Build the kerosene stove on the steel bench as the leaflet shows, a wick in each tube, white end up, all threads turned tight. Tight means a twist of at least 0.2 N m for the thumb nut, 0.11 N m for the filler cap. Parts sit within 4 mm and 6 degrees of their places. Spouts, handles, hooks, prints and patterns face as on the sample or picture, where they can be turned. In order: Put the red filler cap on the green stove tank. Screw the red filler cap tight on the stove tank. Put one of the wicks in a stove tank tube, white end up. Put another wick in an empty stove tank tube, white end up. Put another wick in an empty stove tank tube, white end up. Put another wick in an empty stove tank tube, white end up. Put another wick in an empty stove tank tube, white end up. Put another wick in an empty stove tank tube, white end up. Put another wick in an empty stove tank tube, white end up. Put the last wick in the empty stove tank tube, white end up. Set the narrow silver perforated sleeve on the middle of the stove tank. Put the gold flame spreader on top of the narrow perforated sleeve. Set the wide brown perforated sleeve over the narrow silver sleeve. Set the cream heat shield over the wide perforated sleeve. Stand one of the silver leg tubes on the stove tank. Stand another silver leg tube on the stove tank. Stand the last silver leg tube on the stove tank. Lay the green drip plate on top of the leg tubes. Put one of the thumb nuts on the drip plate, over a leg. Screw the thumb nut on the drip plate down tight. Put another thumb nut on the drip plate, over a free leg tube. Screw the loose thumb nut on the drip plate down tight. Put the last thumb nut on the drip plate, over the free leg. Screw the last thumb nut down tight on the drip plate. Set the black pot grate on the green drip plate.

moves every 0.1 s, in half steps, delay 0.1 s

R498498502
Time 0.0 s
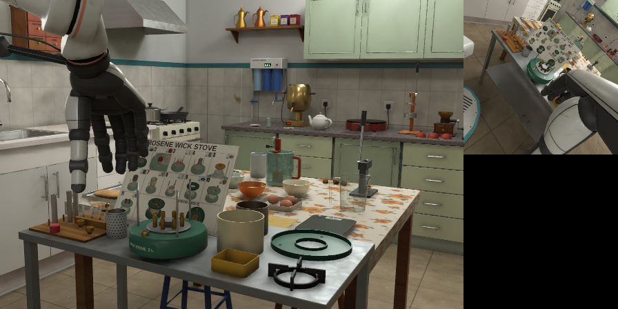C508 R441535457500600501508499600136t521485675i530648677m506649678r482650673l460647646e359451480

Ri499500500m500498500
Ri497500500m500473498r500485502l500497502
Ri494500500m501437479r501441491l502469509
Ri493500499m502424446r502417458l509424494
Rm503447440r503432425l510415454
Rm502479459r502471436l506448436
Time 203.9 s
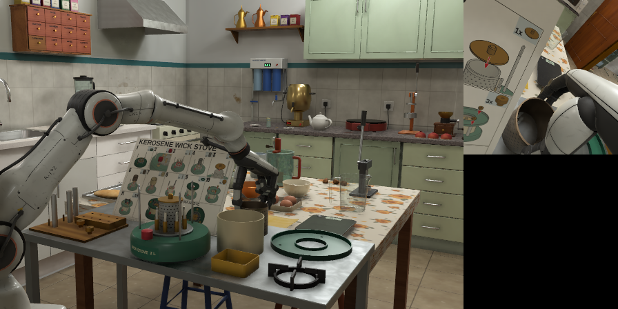C508 R517595625499600500575500566096t521507677i534624678m509623678r486557587l470557578e420514529

hold
R498492498r500501496l500501497
R498480498
R498462498r499501497l500501497
R498436498
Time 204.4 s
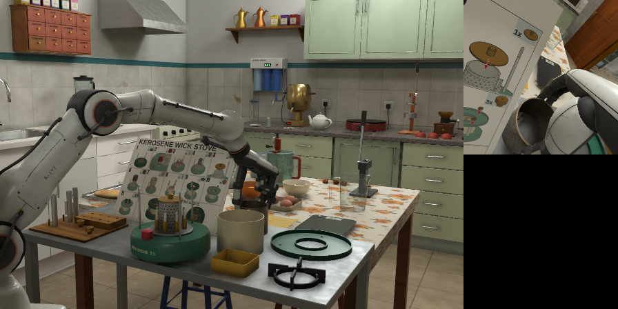C508 R517592625499600500575500567096t521507677i534624678m509623678r486559581l469559574e420514528

R498414498r499502498
R498398498
R498392498
R498390498
R496392498
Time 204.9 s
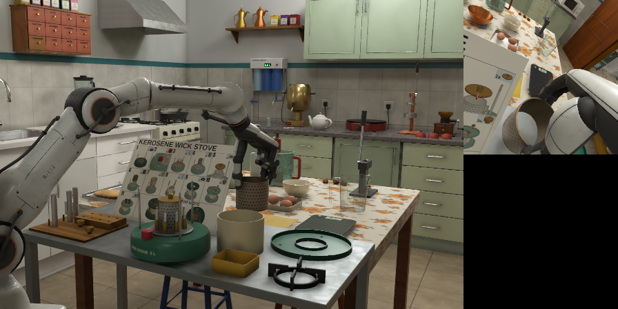C508 R517568625500600501575500566096t521507677i534624678m509623678r485560580l469559572e420514528

R494392496
R488396491498502500500
R473402477498504500500
R457414468500504500500
R444440458500504500500
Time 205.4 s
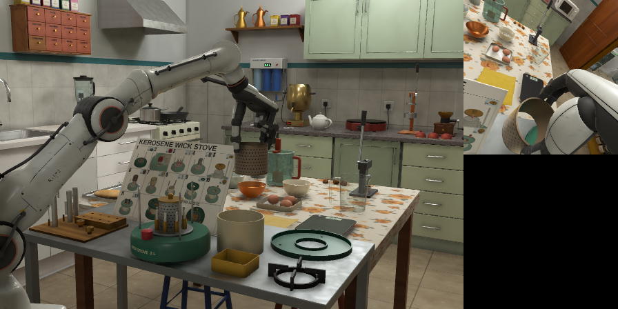C508 R513541622500600500576500565096t521507677i534624678m509623678r485560580l469559572e420515529

R438468455500504500500
R436486453498504500500
R428494447498504500500
R419504440498504502500
R413506436500504502500
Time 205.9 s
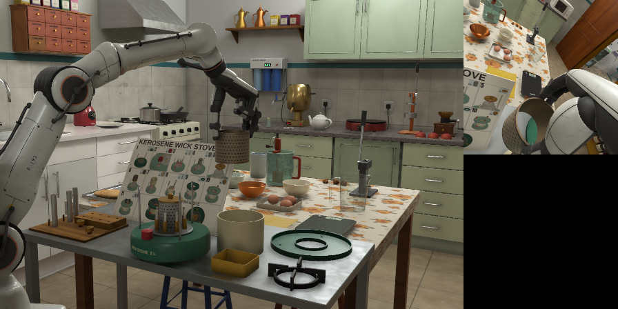C508 R496535609500600500579500562096t521507677i534624678m509623678r485560580l469559572e400497511

R413508438498504502500
R413508438498506502500
R415510438498506502500
R415514436498504502500
R419522440496504502500t502516500
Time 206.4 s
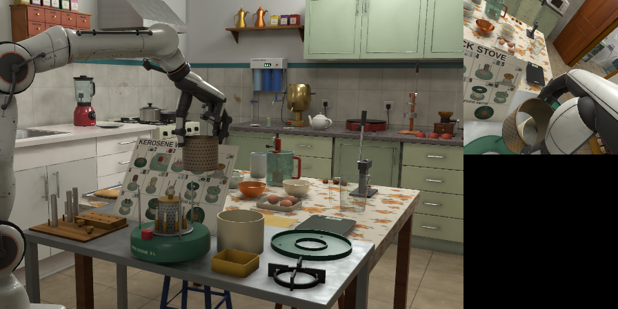C508 R475538594500600501582499558096t521507677i534624678m509623678r485560580l469559572e382490494

R423536443
R438546455
R465548474
R488540493498500502500
R498522500
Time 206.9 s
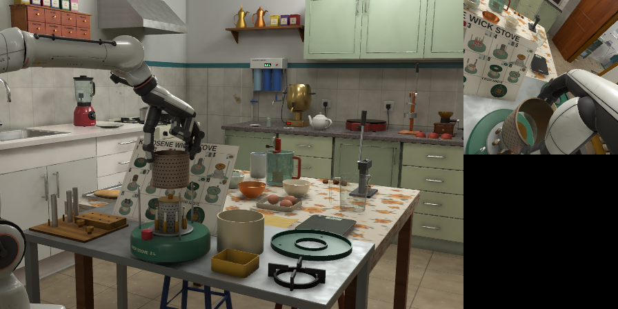C508 R458549581500600500583500556096t523507677i534624678m509623678r485560580l469559572e368491477

hold
hold
hold
Rt500516500
R502500500
hold
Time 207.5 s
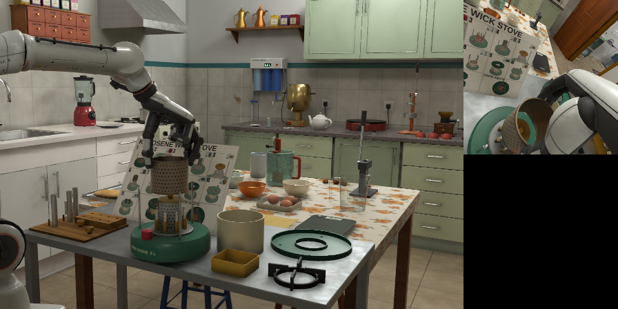C508 R458551581499600500583501556096t522507677i534624678m509623678r485560580l469559572e368491477

R502500500
hold
hold
R500510500
R500524498
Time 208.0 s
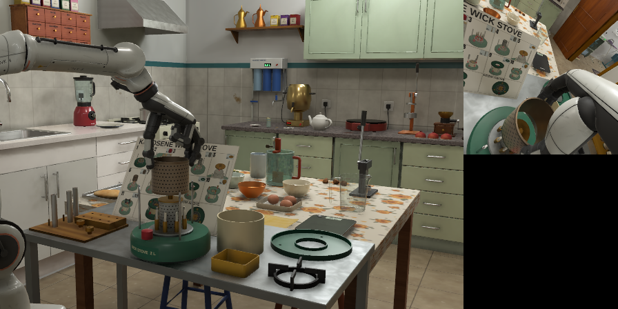C508 R458552581499600499583501556096t522507677i534624678m509623678r485560580l469559572e368491478

R500542498
R500552498
R500560498t499516500
R500560498
R500550498
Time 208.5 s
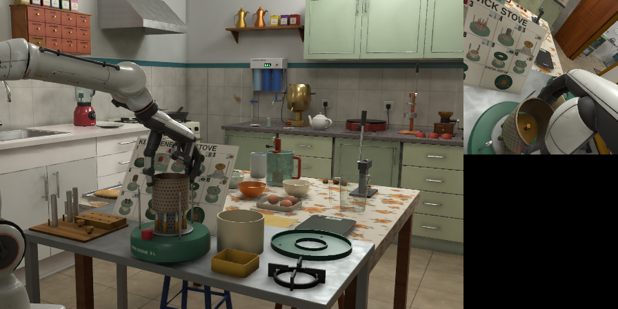C508 R458566581499600499583501556096t522507677i534624678m509623678r485560580l469559572e369491478

R500538498
R500532500
R498532500
R498528500
R500520498
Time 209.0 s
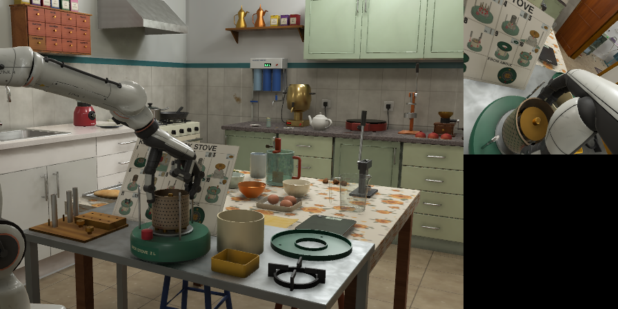C508 R458576581499600499583501556096t521507677i534624678m509623678r485560580l469559572e369490479

R500510498
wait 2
R500502500t500512500i500495500m500494500
Rt500504500i500498500m500498500
R500500500t500499500i500501500m500501500
R500494500t500499500i500501500m500501500
R500476500t500499500i500502500m500502500
